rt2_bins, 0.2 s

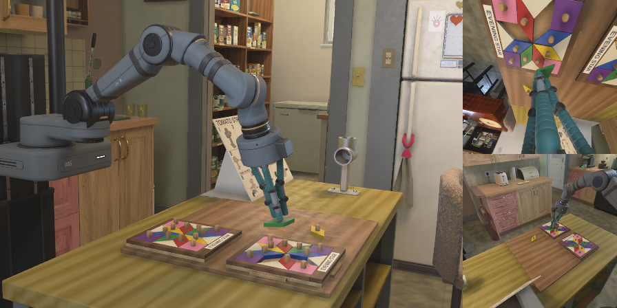R 729 49 926, 20 26 -94, -62 -71 -33, 13. Base. Camera 1115 -1033 1256, -42 89 -17, 90 43 3

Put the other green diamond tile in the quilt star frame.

0 135 93 124 128 129 146 255 128 128 128
